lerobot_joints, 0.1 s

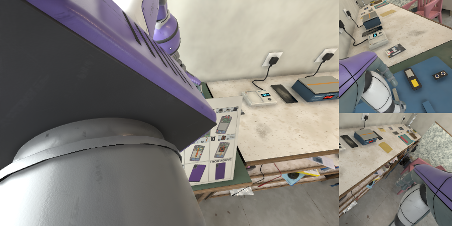R joints 123 24 -66 126 -97 113 -83, 355 -11 1254, 0 0 -100, 100 0 0, 96, tips 15 -12 123, 21 106 124, 4 106 125, -13 107 122. L joints -31 120 -29 85 51 42 65, 346 500 916, -5 -26 -96, -98 21 -1, 19, tips 15 -23 124, 16 -71 125, 6 -44 74, -10 -40 66. Torso joints 497. Base. Head 70 50. Camera 75 73 1386, 22 61 -76, 94 -34 0
{"right_j1.pos": 122.8, "right_j2.pos": 23.7, "right_j3.pos": -65.7, "right_j4.pos": 126.1, "right_j5.pos": -97.4, "right_j6.pos": 113.3, "right_j7.pos": -83.2, "right_grip.pos": 100, "right_thumb_x.pos": 14.9, "right_thumb_y.pos": -12.0, "right_thumb_z.pos": 123.1, "right_index_x.pos": 21.1, "right_index_y.pos": 105.6, "right_index_z.pos": 124.2, "right_middle_x.pos": 4.0, "right_middle_y.pos": 106.2, "right_middle_z.pos": 125.3, "right_ring_x.pos": -12.5, "right_ring_y.pos": 106.7, "right_ring_z.pos": 121.6, "left_j1.pos": -30.9, "left_j2.pos": 119.5, "left_j3.pos": -29.3, "left_j4.pos": 84.9, "left_j5.pos": 51.5, "left_j6.pos": 41.9, "left_j7.pos": 64.6, "left_grip.pos": 20, "left_thumb_x.pos": 15.0, "left_thumb_y.pos": -22.9, "left_thumb_z.pos": 124.4, "left_index_x.pos": 15.5, "left_index_y.pos": -71.2, "left_index_z.pos": 125.0, "left_middle_x.pos": 6.3, "left_middle_y.pos": -43.6, "left_middle_z.pos": 74.1, "left_ring_x.pos": -10.0, "left_ring_y.pos": -40.2, "left_ring_z.pos": 65.9, "t1.pos": 496.7, "forward.pos": 0.0, "left.pos": 0.0, "turn_left.pos": 0.0, "pan.pos": 70.2, "tilt.pos": 49.7}

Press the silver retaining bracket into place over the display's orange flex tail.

{"right_j1.pos": 123.2, "right_j2.pos": 23.6, "right_j3.pos": -65.4, "right_j4.pos": 126.1, "right_j5.pos": -97.0, "right_j6.pos": 113.6, "right_j7.pos": -83.1, "right_grip.pos": 100, "right_thumb_x.pos": 14.9, "right_thumb_y.pos": -11.9, "right_thumb_z.pos": 123.1, "right_index_x.pos": 21.1, "right_index_y.pos": 105.6, "right_index_z.pos": 124.3, "right_middle_x.pos": 3.9, "right_middle_y.pos": 106.2, "right_middle_z.pos": 125.3, "right_ring_x.pos": -12.6, "right_ring_y.pos": 106.7, "right_ring_z.pos": 121.6, "left_j1.pos": -37.3, "left_j2.pos": 118.7, "left_j3.pos": -22.4, "left_j4.pos": 80.0, "left_j5.pos": 50.5, "left_j6.pos": 42.0, "left_j7.pos": 66.9, "left_grip.pos": 20, "left_thumb_x.pos": 15.2, "left_thumb_y.pos": -22.9, "left_thumb_z.pos": 124.4, "left_index_x.pos": 15.5, "left_index_y.pos": -71.3, "left_index_z.pos": 125.0, "left_middle_x.pos": 6.5, "left_middle_y.pos": -43.6, "left_middle_z.pos": 73.7, "left_ring_x.pos": -10.0, "left_ring_y.pos": -40.2, "left_ring_z.pos": 66.0, "t1.pos": 495.3, "forward.pos": 0.0, "left.pos": -0.1, "turn_left.pos": 0.0, "pan.pos": 70.2, "tilt.pos": 49.7}
